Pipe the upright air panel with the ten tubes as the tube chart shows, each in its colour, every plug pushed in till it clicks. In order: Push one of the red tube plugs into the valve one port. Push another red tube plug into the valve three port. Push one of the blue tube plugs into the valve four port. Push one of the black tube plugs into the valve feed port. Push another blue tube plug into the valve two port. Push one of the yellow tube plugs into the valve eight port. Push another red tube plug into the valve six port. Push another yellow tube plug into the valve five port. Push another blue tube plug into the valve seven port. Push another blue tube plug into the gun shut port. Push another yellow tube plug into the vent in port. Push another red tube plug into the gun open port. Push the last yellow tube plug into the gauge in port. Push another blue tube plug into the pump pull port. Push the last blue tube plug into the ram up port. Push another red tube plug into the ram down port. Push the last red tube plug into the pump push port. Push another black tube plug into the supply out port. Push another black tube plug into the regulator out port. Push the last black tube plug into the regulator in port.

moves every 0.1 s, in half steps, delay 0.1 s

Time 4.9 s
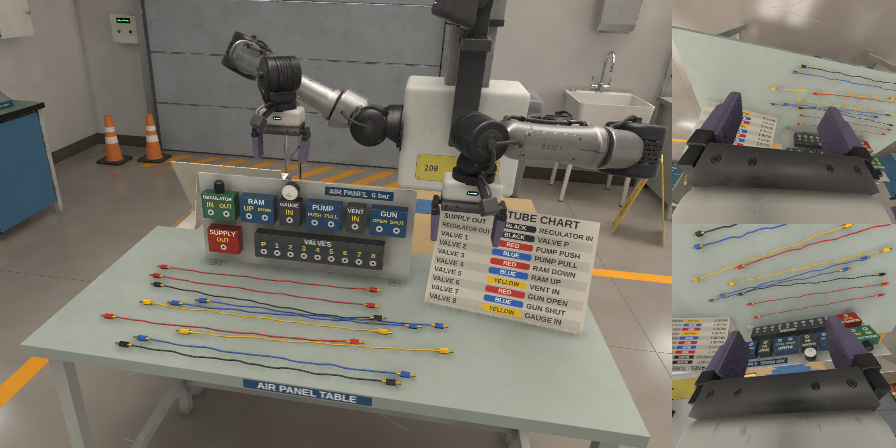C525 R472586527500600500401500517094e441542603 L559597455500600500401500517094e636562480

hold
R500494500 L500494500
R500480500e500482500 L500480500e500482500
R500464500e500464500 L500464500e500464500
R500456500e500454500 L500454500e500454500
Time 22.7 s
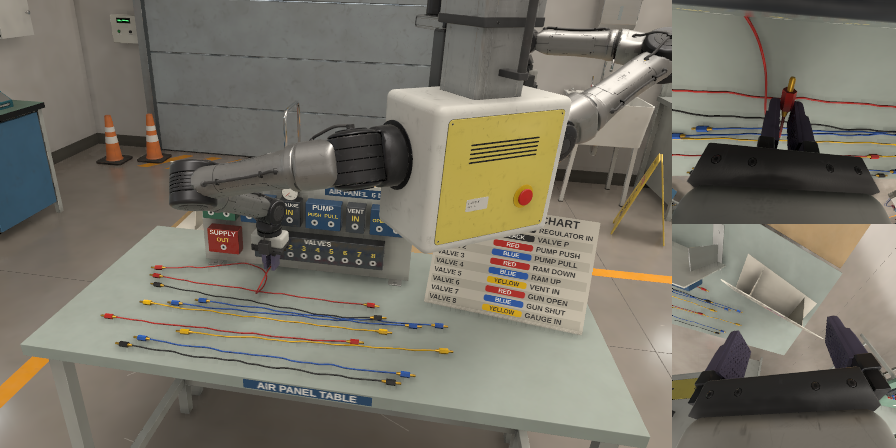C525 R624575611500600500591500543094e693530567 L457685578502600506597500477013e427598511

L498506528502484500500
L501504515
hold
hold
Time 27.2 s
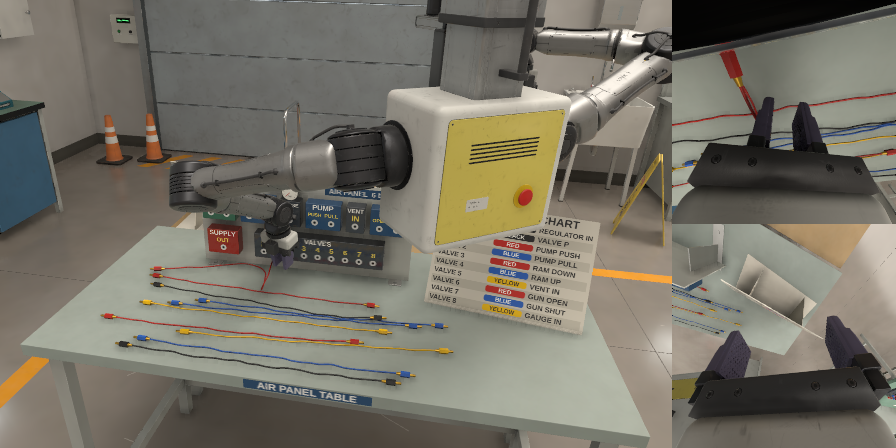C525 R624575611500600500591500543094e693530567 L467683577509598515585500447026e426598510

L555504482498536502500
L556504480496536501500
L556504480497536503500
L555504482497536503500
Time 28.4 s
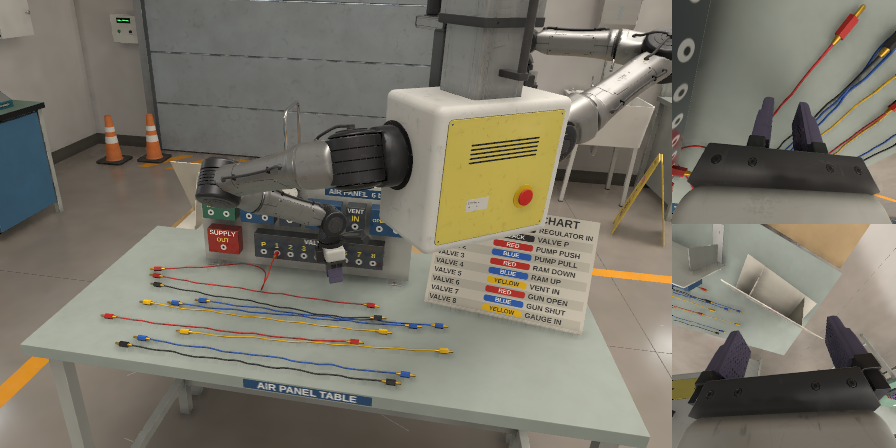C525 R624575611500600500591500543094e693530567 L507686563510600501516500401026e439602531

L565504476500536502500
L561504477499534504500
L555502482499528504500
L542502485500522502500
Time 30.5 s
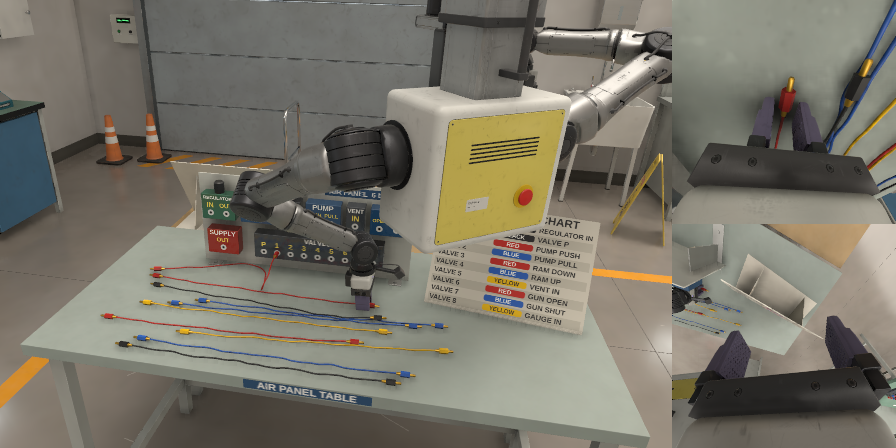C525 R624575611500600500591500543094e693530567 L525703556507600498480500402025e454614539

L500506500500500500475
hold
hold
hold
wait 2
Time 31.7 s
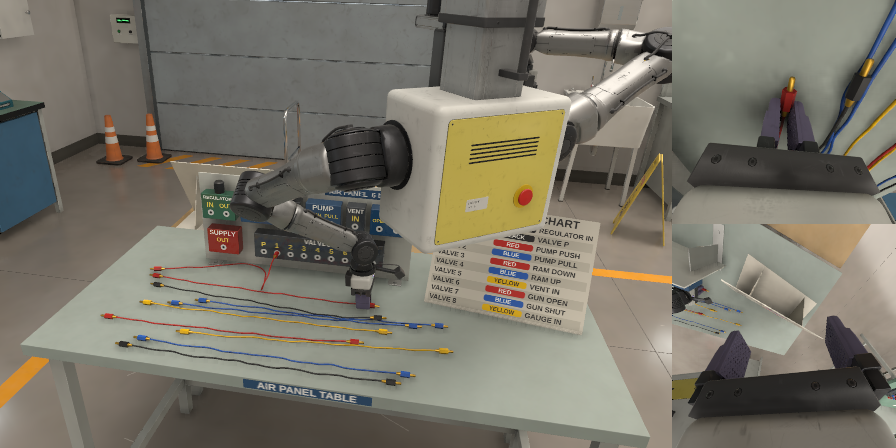C525 R624575611500600500591500543094e693530567 L525703556506600499480500402013e454614539

L489458504500474500500
L480456506500468500500
L471462510500464500500
L462472512500464500500
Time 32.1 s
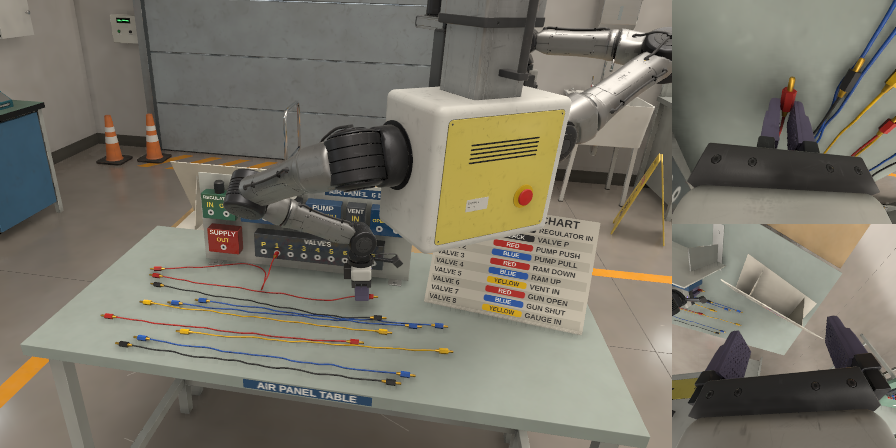C525 R624575611500600500591500543094e693530567 L522695557507600500498500400013e449612536

L456480515500464500500
L454486514500464500500
L453490516500464500500e473486475
L451492516500464500500
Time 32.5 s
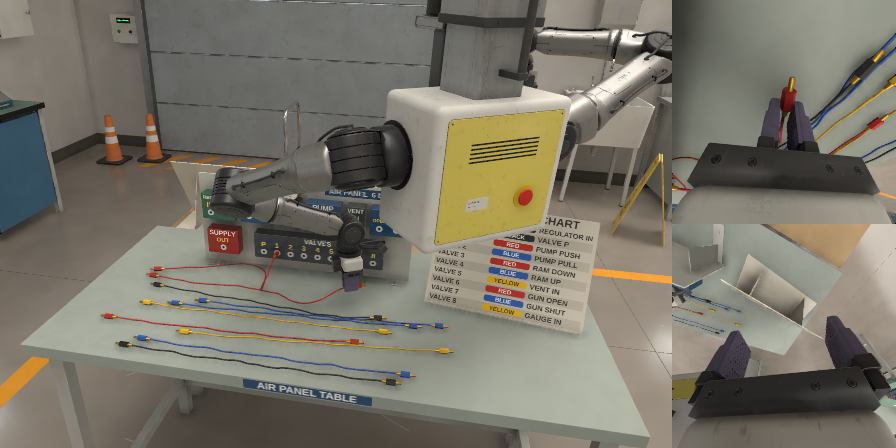C525 R624575611500600500591500543094e693530567 L514690560507600502525500403013e442609530

L454492514500466500500
L454492512500466500500
L456492513500464500500
L456492515500464500500
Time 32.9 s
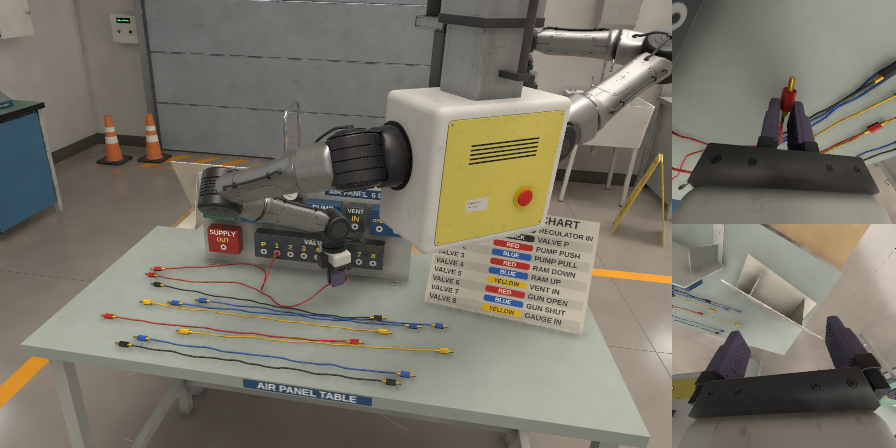C525 R624575611500600500591500543094e693530567 L503688563506600503550500413013e437607524

L454492514500464500500
L454492514500464500500
L454492514500464500500
L453492516500464502500
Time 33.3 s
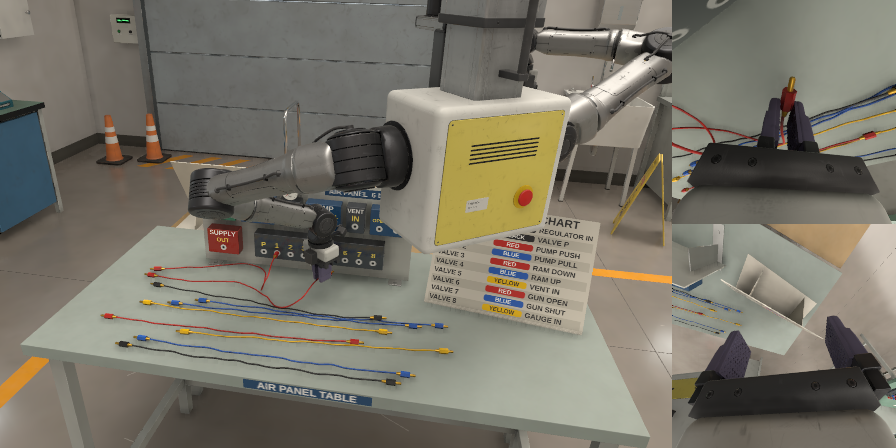C525 R624575611500600500591500543094e693530567 L493686566505600505571500430013e433605518

L453492516500466502500
L455492519500466500500e489488485
L458494523500464500500e494490492
L465496529502464500500e498496500
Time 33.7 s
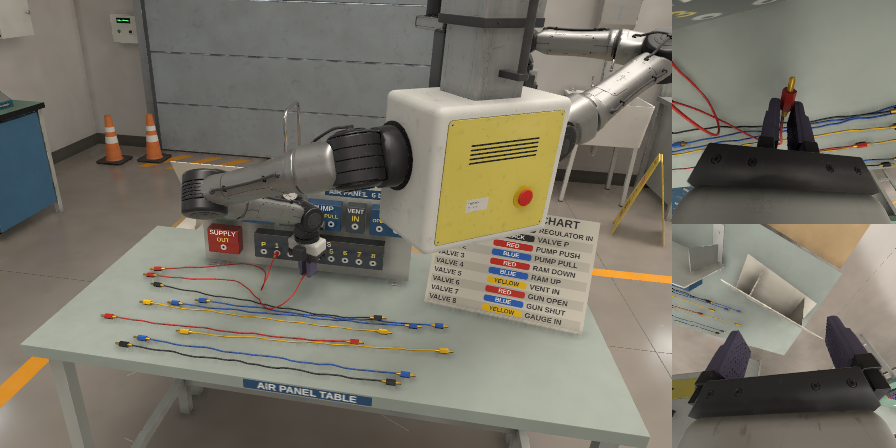C525 R624575611500600500591500543094e693530567 L482684570503600506589500455013e430603514

L478502536500466500500
L487506540500470500500
L496508536500476500500
L500506527500484500500
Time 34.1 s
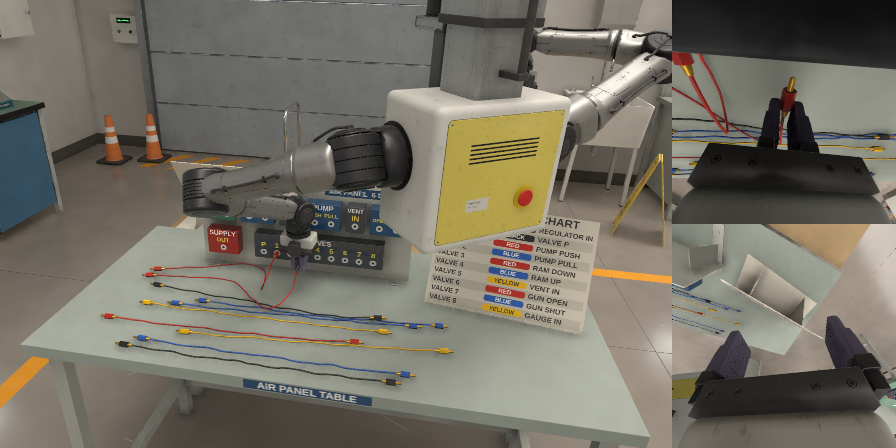C525 R624575611500600500591500543094e693530567 L478685577502600506597500475013e431604516

L501502515502492500500
hold
L500500498500500500500
hold
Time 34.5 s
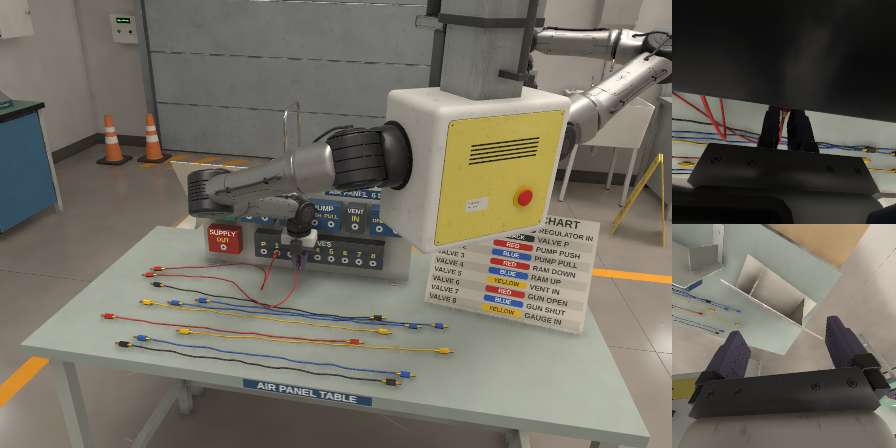C525 R624575611500600500591500543094e693530567 L478686581501600507599500483013e433605518

L500500500
L501500506
L502502511
L501500513
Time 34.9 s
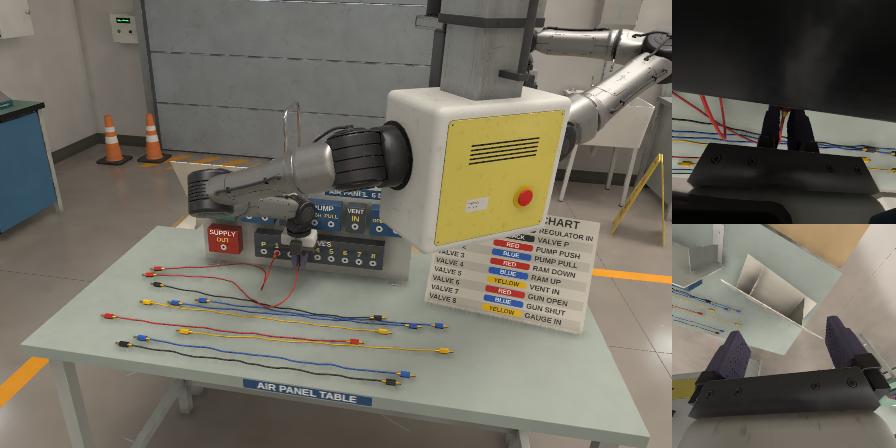C525 R624575611500600500591500543094e693530567 L478686581501600506599500483013e433605518

L500500510502498498500
L500498510509498498500
L502496511513500499500
L503494515515500499500
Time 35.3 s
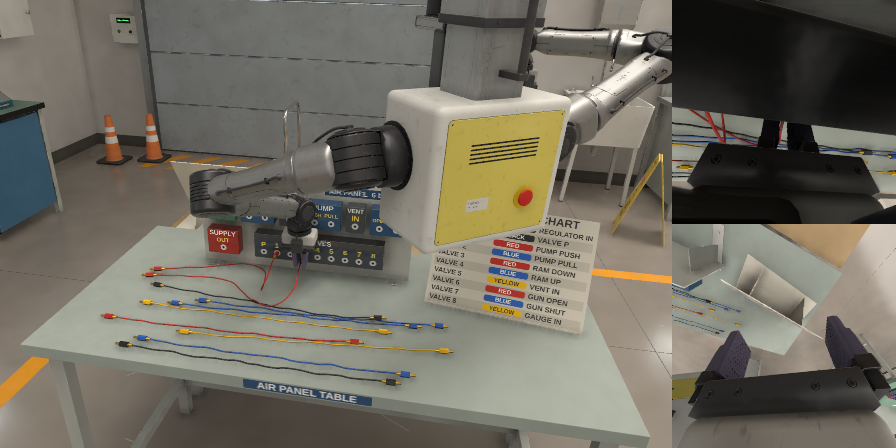C525 R624575611500600500591500543094e693530567 L478686583502600509599499484013e433606519

L502494519517500498500
L503494523517500498500
L503494521513500497500
L503494525
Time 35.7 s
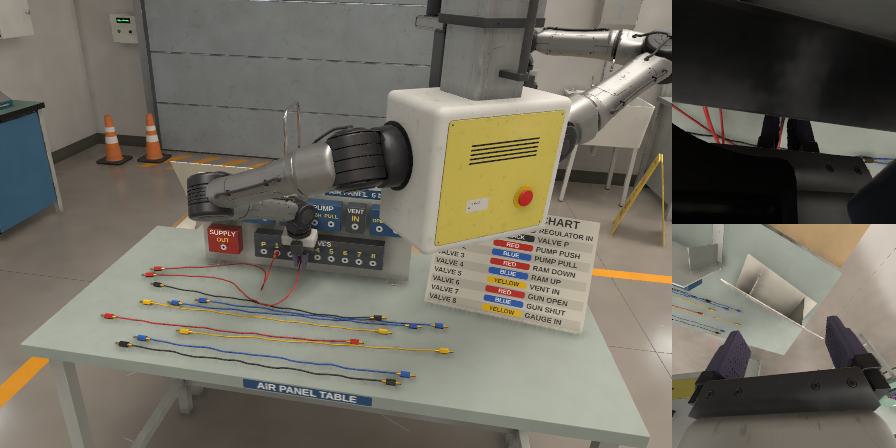C525 R624575611500600500590500543094e693530567 L478686584503598518599500484013e433607517

L504494530508500500500
L504494528
hold
hold
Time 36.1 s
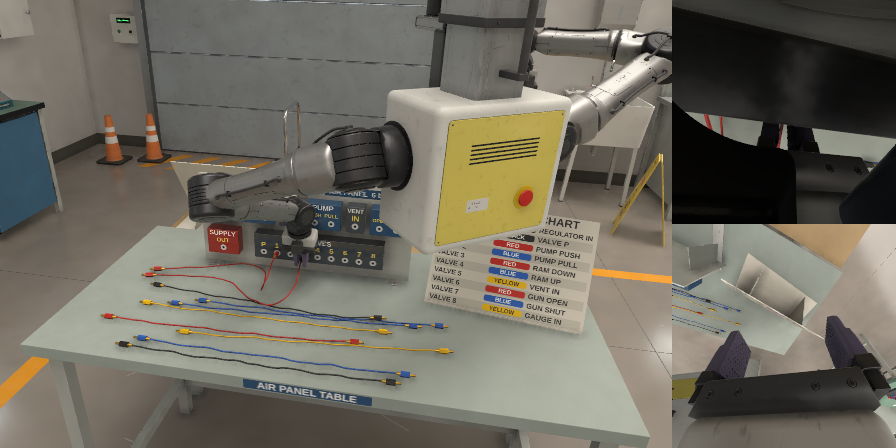C525 R624575611500600500590500543094e693530567 L479686586503598520599500484013e433607517

L503494515502500498500
L501494513500502498513
L502494511500502500500
hold
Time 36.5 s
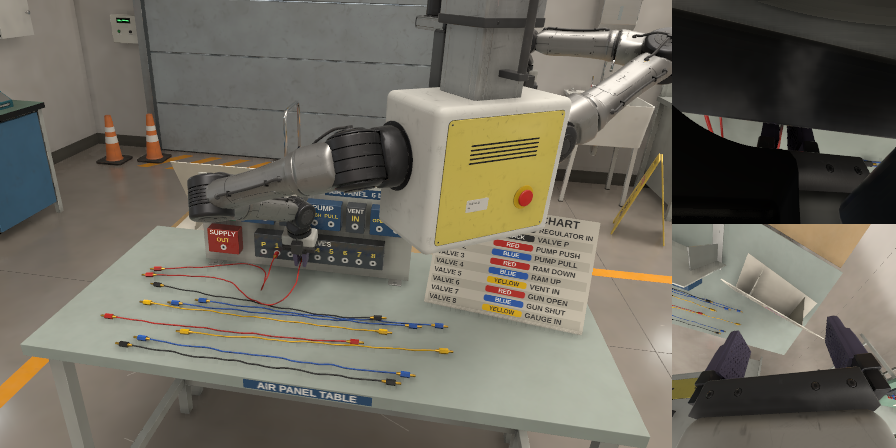C525 R624575611500600500591500543094e693530567 L479686586504598519599499483013e433607517

hold
hold
hold
L501494506
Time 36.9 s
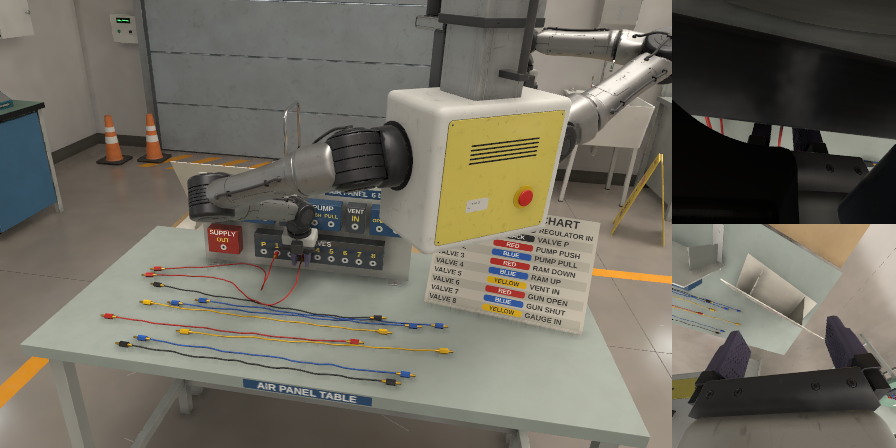C525 R624575611500600500591500543094e693530567 L479686586504598520599500483026e433607517

L501490494498506500500
L503488476498514500500
L512490454498522502500e485484482
L530492439496530501500
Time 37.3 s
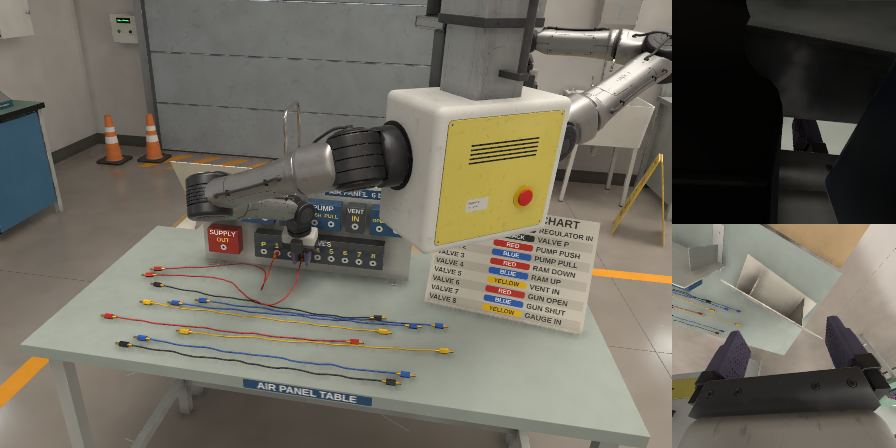C525 R624575612500600500591500542094e693530567 L479684585505598520598499478026e432606516

L552494444496534501500
L568500452496534501500
L579504456496536501500
L581504461498536502500
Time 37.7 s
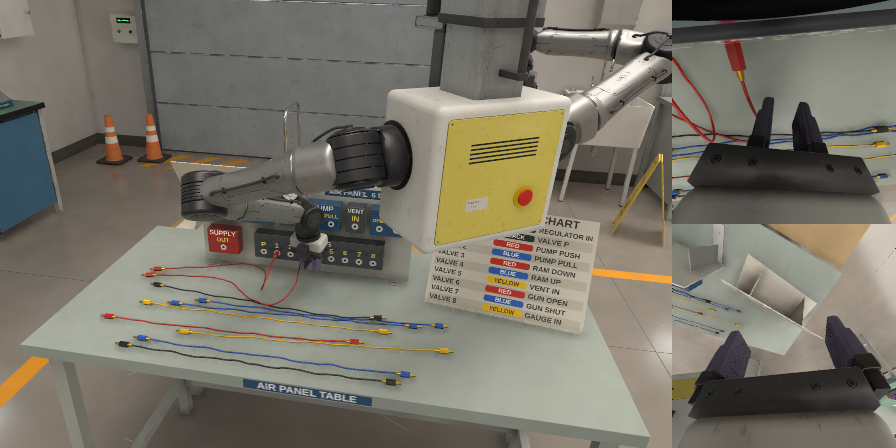C525 R624575611500600500591500543094e693530567 L489683573508598516590500456026e431605514

L578504462498536502500e523512534
L578504464498536502500
L580504465498536502500
L580504463498536502500
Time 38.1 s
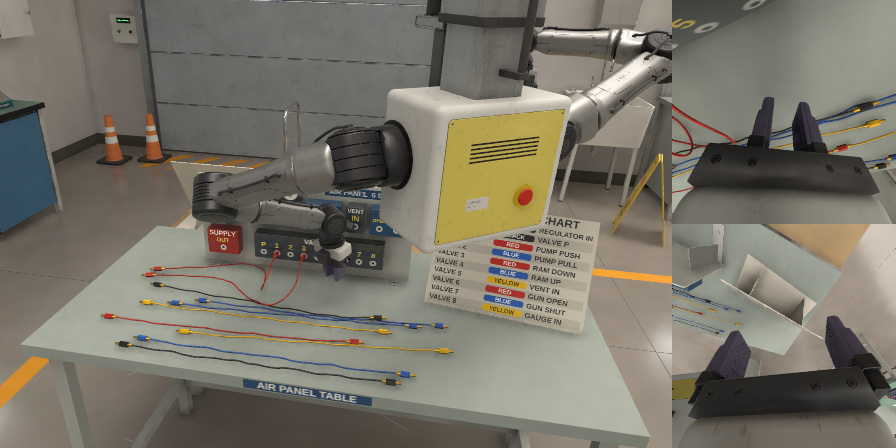C525 R624575611500600500591500543094e693530567 L506684564511599512574500433026e436608521

L581504461497536503500
L580504463497536503500
L582504461498534502500e551522548
L582504461498534502500e557522550
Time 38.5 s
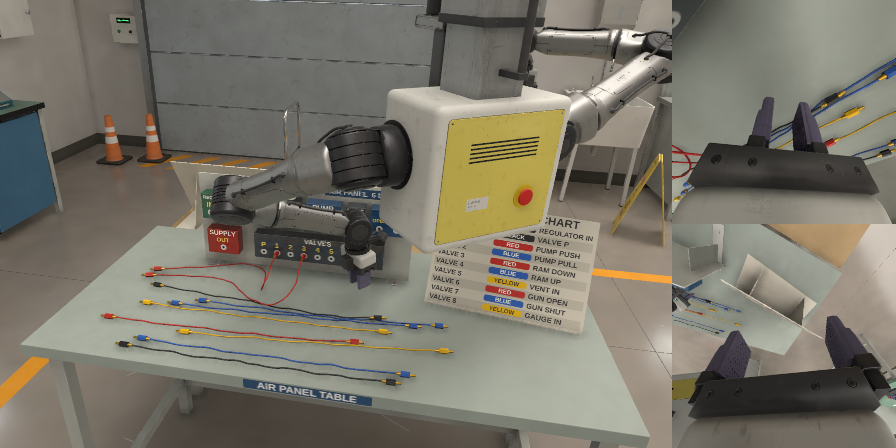C525 R624575611500600500591500543094e693530567 L524685556511599507554500416026e445613529

L582502461499536504500e563524549
L585502460499536504500e572526547
L585504458500536502500e576524546
L585504458498536502500
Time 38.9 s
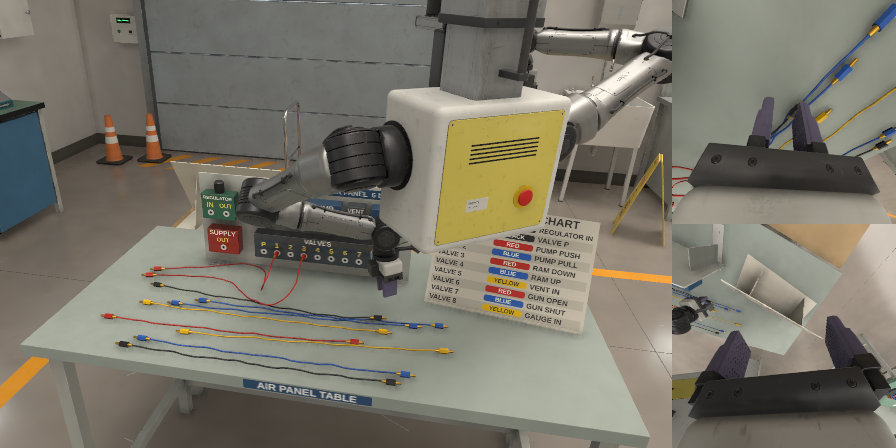C525 R624575611500600500591500543094e693530567 L542686547510599503529500404026e458619540

L585502460499534504500
L580502463499530504500
L569504468500526502500
L555502473500522500500
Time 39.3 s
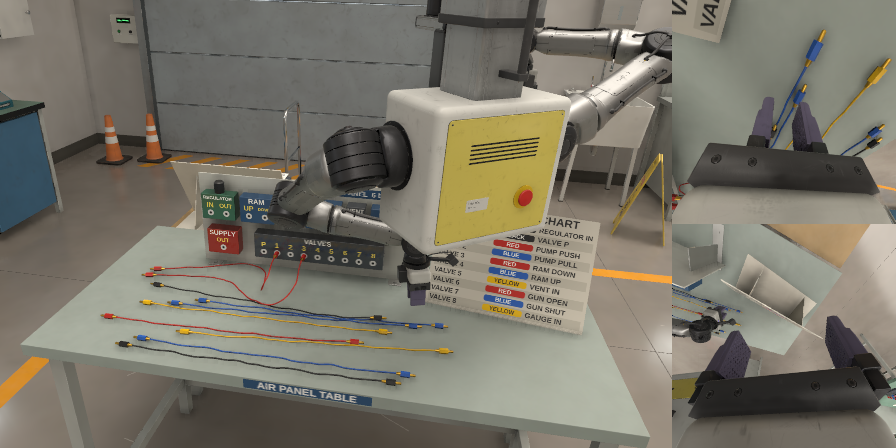C525 R624575611500600500591500543094e693530567 L560686538508600500504500400026e477624548

L541500481500516500500
L528500486500512502500
L514502491
L505500497
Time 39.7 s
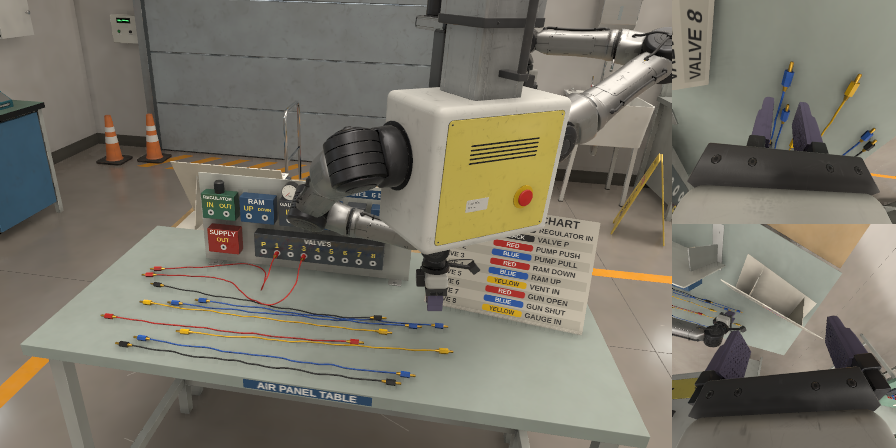C525 R624575611500600500591500543094e693530567 L570687534507600499491500400026e488626551

L500500500
hold
L500502502
L496512501500504500500
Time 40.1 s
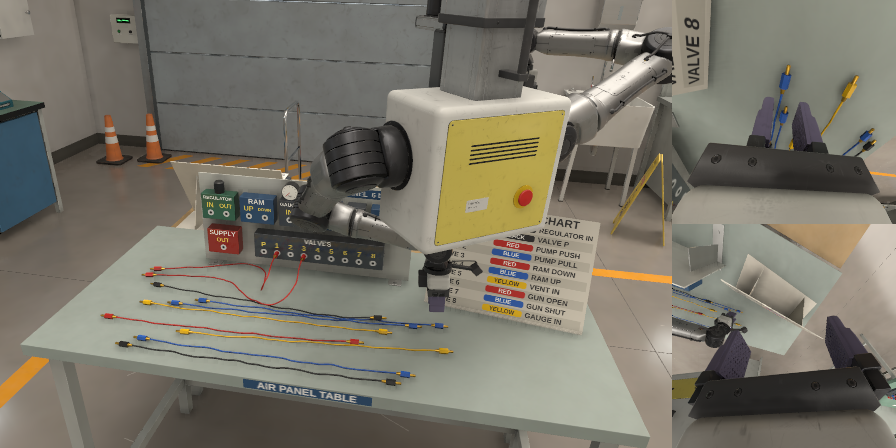C525 R624575611500600500591500543094e693530567 L570687533507600499490500400026e488626551

L493526503500506500500
L493542503500506500500
L494552501500504500500
L496550499
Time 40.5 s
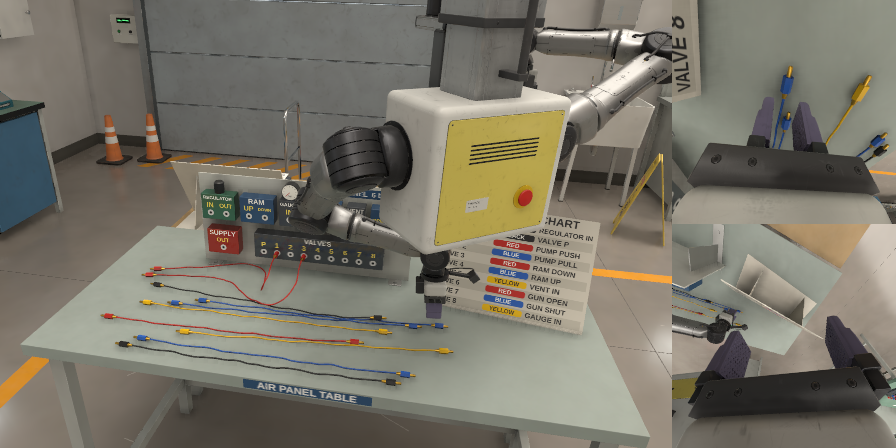C525 R624575611500600500591500543094e693530567 L569694534507600499486500401026e488628550

L500540500500502498500
L500530500
L500520500500500500500
L500512500
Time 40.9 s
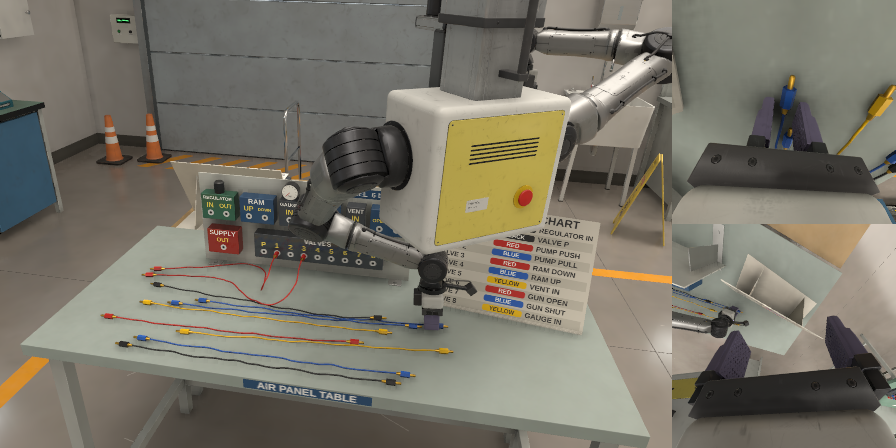C525 R624575611500600500591500543094e693530567 L569702534507600499485500401026e488631547

L500506500
L500506500500500500474
hold
hold
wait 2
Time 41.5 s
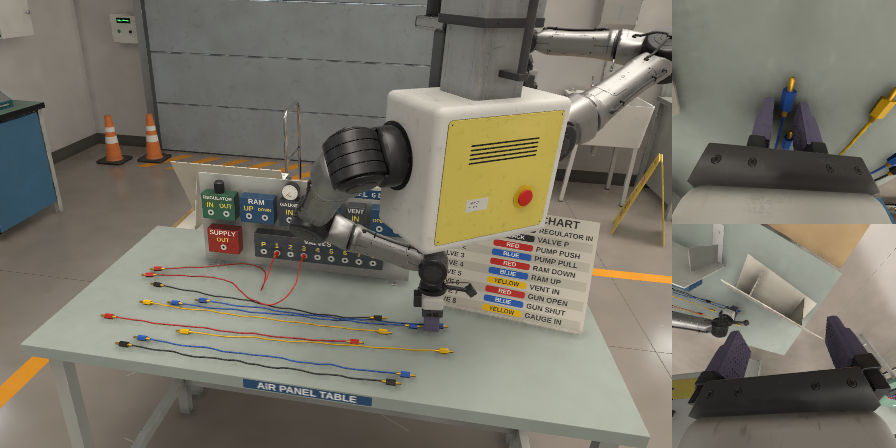C525 R624575611500600500591500543094e693530567 L569703534507600499485500401025e489632547

hold
hold
hold
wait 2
L500488502500494500500e497492505
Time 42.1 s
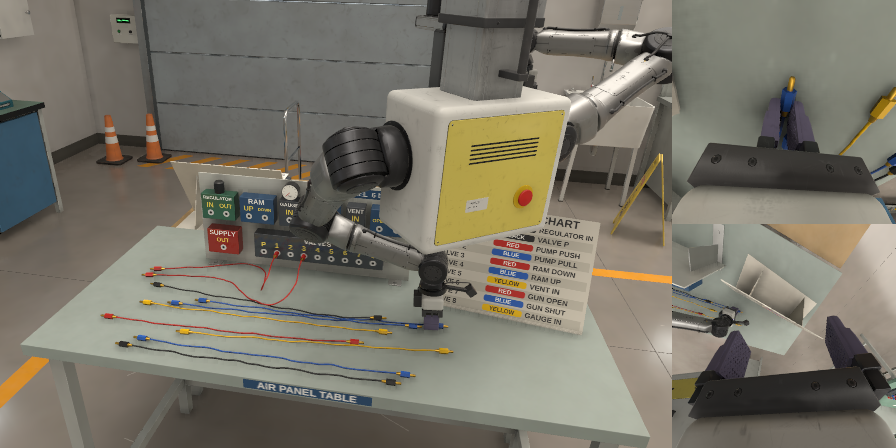C525 R624575611500600500591500543094e693530567 L569703534507600499485500401013e489632547

L493470505500488500500
L479454512500478500500
L461452518500468500500
L441462524500466500500
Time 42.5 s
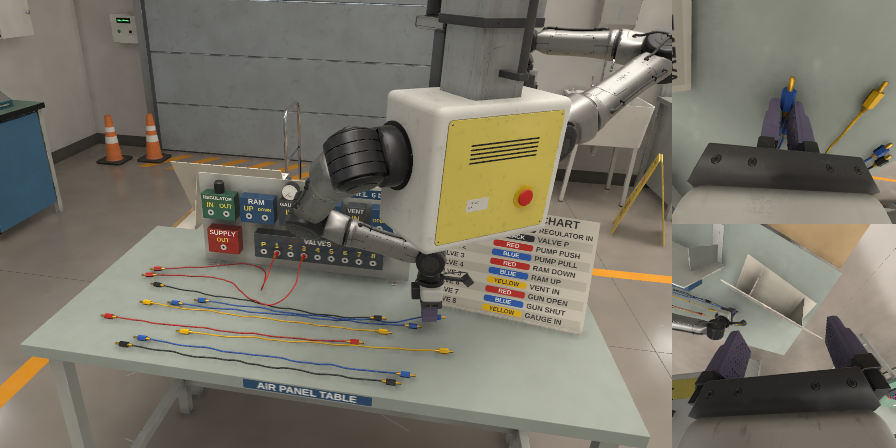C525 R624575611500600500591500543094e693530567 L566696535507600500498500400013e485629547

L430474529500464500500
L425482534500464500500
L422488536500464500500
L423490534500464500500e429474470
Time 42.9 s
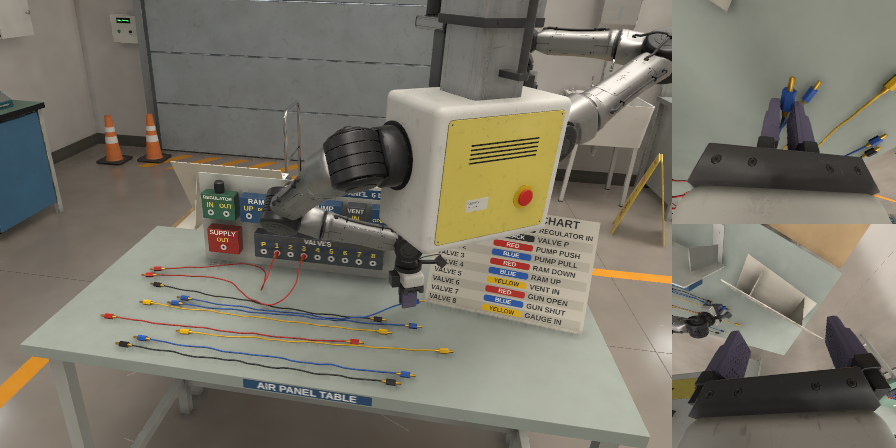C525 R624575611500600500591500543094e693530567 L551690542507600502525500403013e470625543

L423492534500464500500e433472469
L425492534500464500500
L425492532500464502500
L426492530500464500500
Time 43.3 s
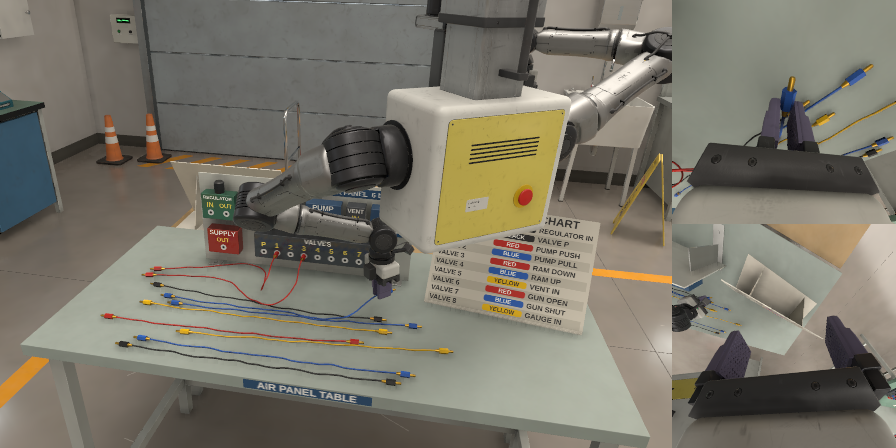C525 R624575611500600500591500543094e693530567 L534688550506600503550500414013e455620536

L426492530500464500500
L425492532500464500500
L425492532500466500500
L425492532500464500500
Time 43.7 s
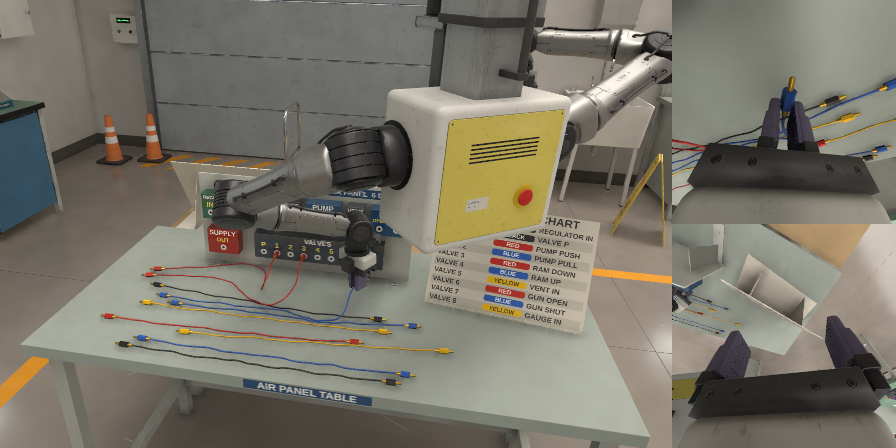C525 R624575611500600500591500543094e693530567 L518686557505600505572499430013e444615527

L423492534500464502500e466474470
L423492534500464502500e469472475
L422492536502464500500
L428496539500464500500
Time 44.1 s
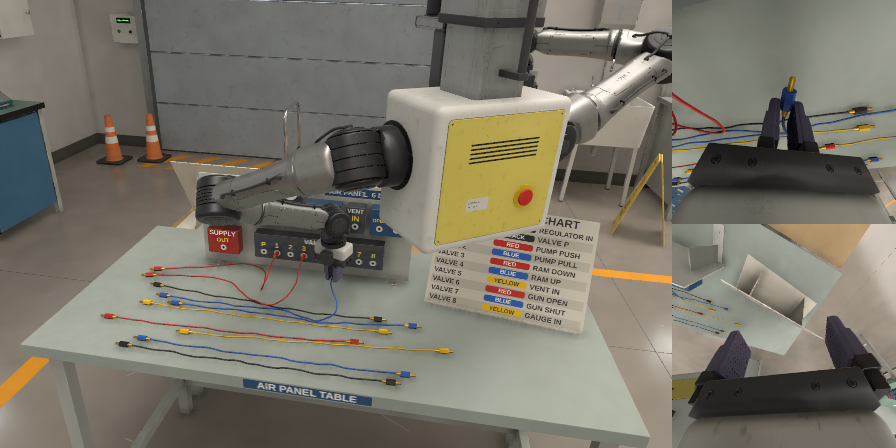C525 R624575611500600500591500543094e693530567 L501684564503600506588500452013e436610520

L437500545500466500500
L454504549500468500500
L473508547500472500500
L489508539502482500500
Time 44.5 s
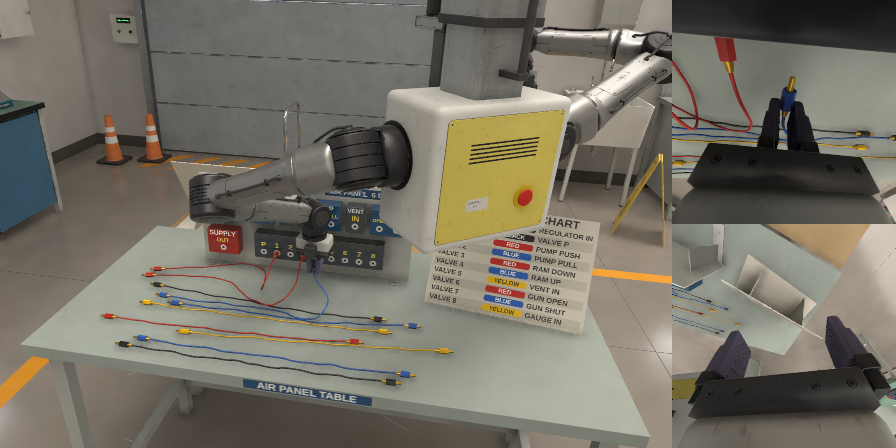C525 R624575611500600500591500543094e693530567 L489685574502600506597499476013e434608517

L498506528502488500500
L501502515
hold
hold
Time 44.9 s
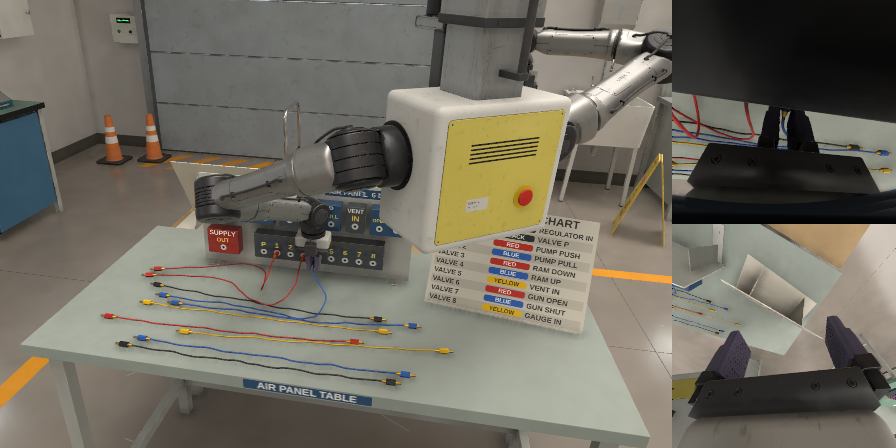C525 R624575611500600500591500543094e693530567 L488686579502600507599500483013e436609520

L500500500
L501500504498500502500
L502500509
L502500511500500500500
L502498511504500499500
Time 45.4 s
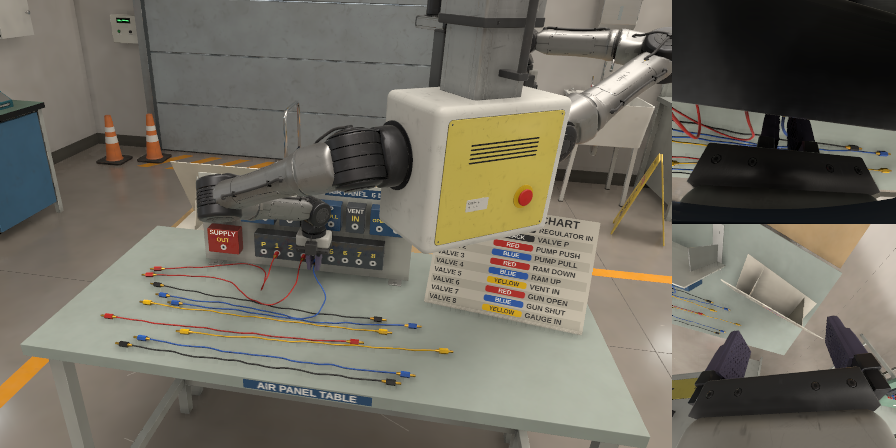C525 R624575611500600500591500543094e693530567 L488686580501600506599500483013e436609521

L502496511511500498500
L501496513515500497500
L502494517515500497500
L503494521515500497500e497496497
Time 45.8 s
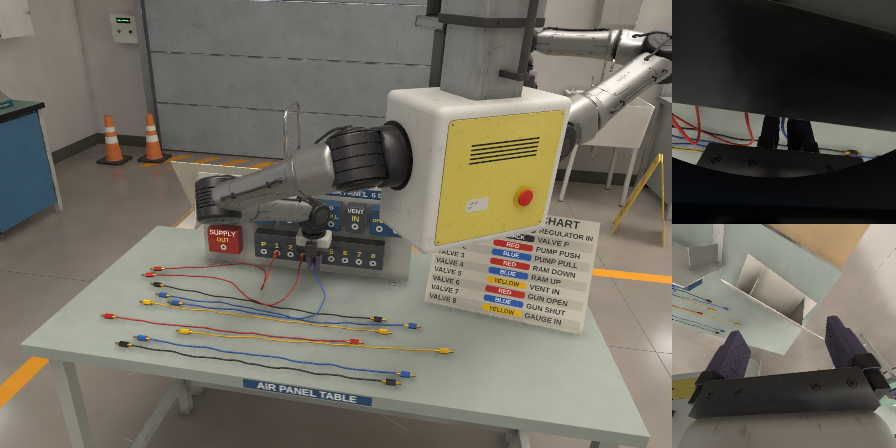C525 R624575611500600500590500543094e693530567 L489686582502599514599500483013e436610520

L503494523517500498500
L503494523
L505494526509500498500
L504494530
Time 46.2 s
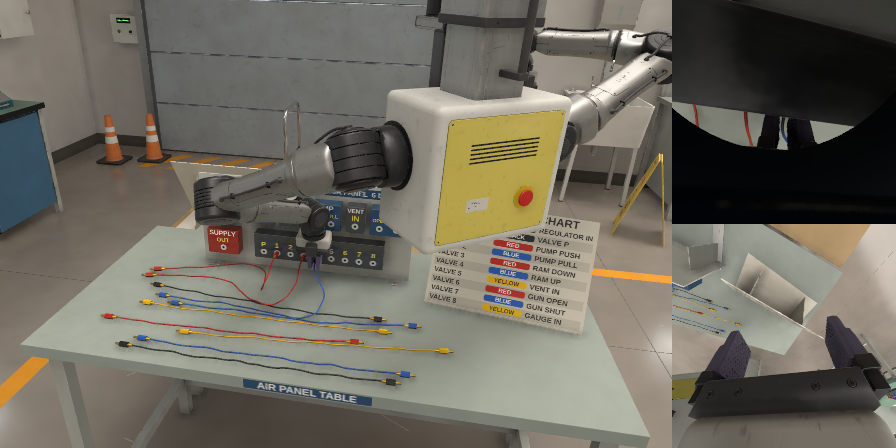C525 R624575611500600500590500543094e693530567 L489686583503598519599500484013e436610519

L503494523506502499500
hold
hold
L502494517502500500500
L501494513500500500513
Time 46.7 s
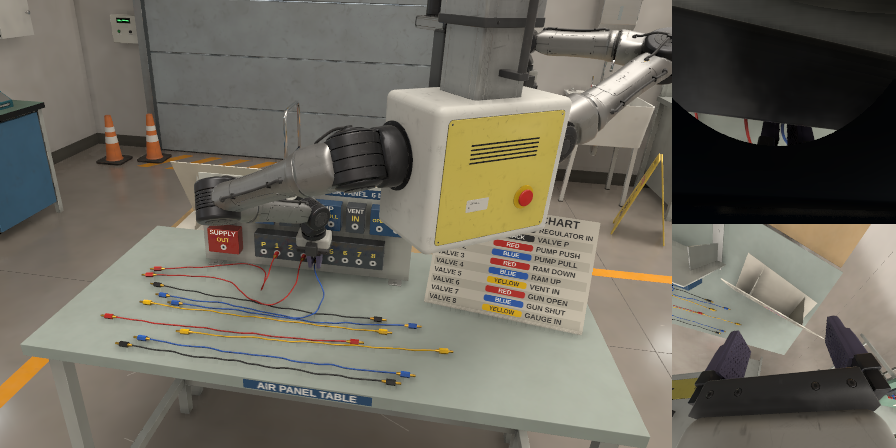C525 R624575611500600500590500543094e693530567 L489686584504598520599500483013e436610520

L502494511
hold
L502496511
hold
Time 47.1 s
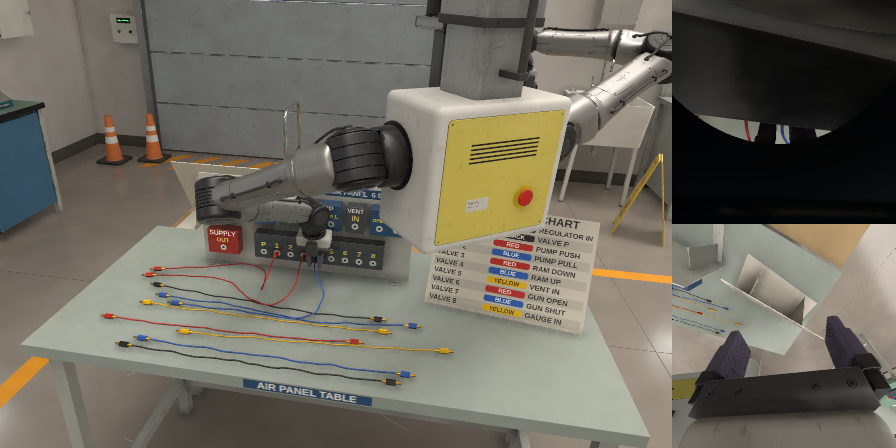C525 R624575611500600500591500543094e693530567 L489686585504598520599500483023e436610520

hold
L501494504
L500490492498508502500
L499488475498516502500
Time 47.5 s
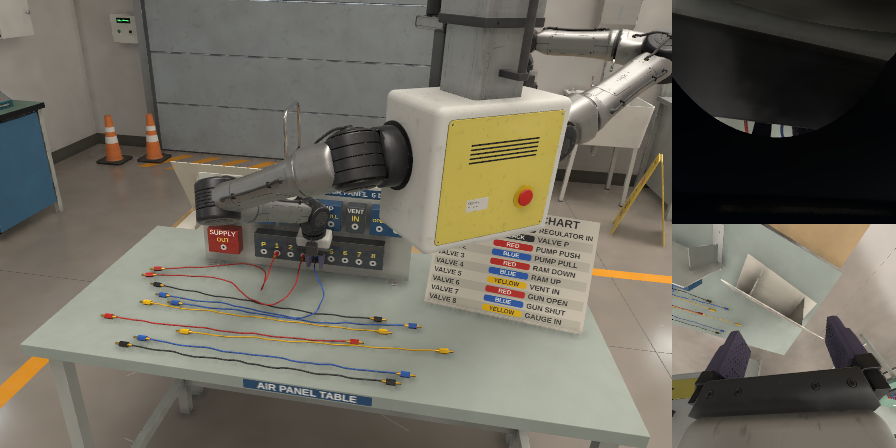C525 R624575611500600500591500543094e693530567 L489685585504598521598500482026e436610520

L503486458496524501500
L512484447496532501500
L521484453496536501500
L529486461496538501500
